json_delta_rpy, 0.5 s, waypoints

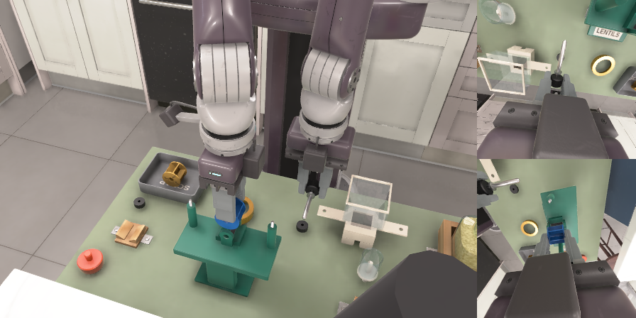R 499 -7 150, -1 0 -100, 100 -1 -1, 32. L 381 98 101, -1 0 -100, -1 -100 0, 23. Base. Camera 902 146 647, -69 -24 -69, -32 95 -1

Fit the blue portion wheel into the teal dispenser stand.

{"right": {"position": {"x": 0.0, "y": -0.5, "z": -10.1}, "grip": 0.26}, "left": {"position": {"x": 0.1, "y": 0.2, "z": 0.1}, "rotation": {"roll": 0.0, "pitch": 0.1, "yaw": 0.0}, "grip": 0.00}, "base": {"forward": 0.1, "left": 0.0, "turn_left": 0.0}}
